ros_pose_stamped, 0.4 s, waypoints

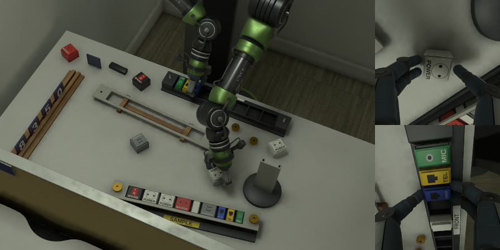R 228 8 43, 0 1 -100, -99 13 0, 40, tips 0 -28 144, 12 28 146, -12 28 146. L 518 167 35, 0 0 -100, 73 69 0, 53, tips 0 36 145, 12 -34 147, -12 -34 146. Base. Camera 1329 262 1543, -53 -13 -84, -30 95 4
right_pose: {position: {x: 0.2275, y: 0.0083, z: 0.0425}, orientation: {x: -0.659, y: 0.752, z: 0.003, w: 0.001}}
right_gripper: {position: 0.0395}
right_thumb: {thumb_x: 0.0000, thumb_y: -0.0284, thumb_z: 0.1445}
right_index: {index_x: 0.0115, index_y: 0.0283, index_z: 0.1462}
right_middle: {middle_x: -0.0115, middle_y: 0.0280, middle_z: 0.1465}
left_pose: {position: {x: 0.5177, y: 0.1666, z: 0.0352}, orientation: {x: 0.397, y: 0.918, z: 0.001, w: 0.001}}
left_gripper: {position: 0.0526}
left_thumb: {thumb_x: 0.0000, thumb_y: 0.0355, thumb_z: 0.1452}
left_index: {index_x: 0.0115, index_y: -0.0342, index_z: 0.1466}
left_middle: {middle_x: -0.0115, middle_y: -0.0342, middle_z: 0.1465}
base: {forward: 0.0000, left: 0.0000, turn_left: 0.000}

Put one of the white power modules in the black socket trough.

right_pose: {position: {x: 0.2272, y: 0.0083, z: 0.0432}, orientation: {x: -0.659, y: 0.752, z: 0.003, w: 0.001}}
right_gripper: {position: 0.0447}
right_thumb: {thumb_x: 0.0000, thumb_y: -0.0321, thumb_z: 0.1447}
right_index: {index_x: 0.0115, index_y: 0.0312, index_z: 0.1462}
right_middle: {middle_x: -0.0115, middle_y: 0.0309, middle_z: 0.1465}
left_pose: {position: {x: 0.5175, y: 0.1667, z: 0.0351}, orientation: {x: 0.397, y: 0.918, z: 0.001, w: 0.001}}
left_gripper: {position: 0.0375}
left_thumb: {thumb_x: 0.0000, thumb_y: 0.0272, thumb_z: 0.1453}
left_index: {index_x: 0.0115, index_y: -0.0261, index_z: 0.1467}
left_middle: {middle_x: -0.0115, middle_y: -0.0261, middle_z: 0.1465}
base: {forward: 0.0001, left: 0.0000, turn_left: 0.000}
